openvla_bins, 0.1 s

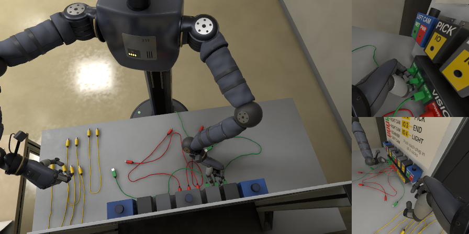R -391 185 804, 32 5 95, 72 63 -28, 14, tips 17 26 106, 18 68 107, 6 43 74, -10 40 66, -22 40 59. L 184 303 1018, 10 97 22, -99 11 -6, 4, tips 12 -34 123, 15 -59 126, 7 -45 62, -10 -43 56, -22 -41 51. Base. Camera 1108, 1 -41 -91

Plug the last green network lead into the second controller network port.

128 128 128 128 128 128 39 128 128 128 128 128 128 128 128 128 128 128 128 128 128 128 128 128 128 128 128 128 15 128 129 128 128 127 128 128 128 128 128 128 128 128 128 128 128 128 128
